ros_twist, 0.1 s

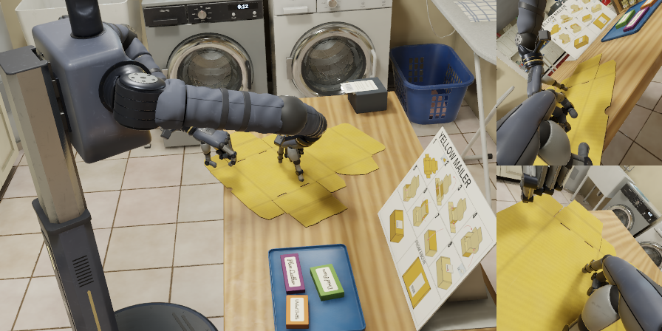R 554 -43 19, -1 0 -100, 2 100 0, 72, tips 15 -12 123, 15 105 124, 6 43 74, -10 40 66, -21 39 60. L 379 53 44, 16 -21 -96, -56 79 -26, 26, tips 15 -18 110, 16 -75 111, 6 -43 72, -10 -40 64, -21 -39 58. Base. Camera -311 -1394 1084, 40 74 -55, 86 -51 -7

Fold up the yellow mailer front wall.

right_twist: {linear: {x: -0.002, y: -0.002, z: -0.040}, angular: {x: 0.00, y: 0.00, z: 0.00}}
right_gripper: {position: 0.072}
right_thumb: {thumb_x: 0.000, thumb_y: 0.000, thumb_z: 0.000}
right_index: {index_x: 0.000, index_y: 0.000, index_z: 0.000}
right_middle: {middle_x: 0.000, middle_y: 0.000, middle_z: 0.000}
right_ring: {ring_x: 0.000, ring_y: 0.000, ring_z: 0.000}
right_little: {little_x: 0.000, little_y: 0.000, little_z: 0.000}
left_twist: {linear: {x: -0.018, y: 0.002, z: -0.073}, angular: {x: -0.09, y: -0.11, z: 0.26}}
left_gripper: {position: 0.034}
left_thumb: {thumb_x: 0.000, thumb_y: 0.000, thumb_z: 0.000}
left_index: {index_x: 0.000, index_y: 0.000, index_z: 0.000}
left_middle: {middle_x: 0.000, middle_y: 0.000, middle_z: 0.000}
left_ring: {ring_x: 0.000, ring_y: 0.000, ring_z: 0.000}
left_little: {little_x: 0.000, little_y: 0.000, little_z: 0.000}
cmd_vel: {linear: {x: 0.000, y: 0.000}, angular: {z: 0.00}}
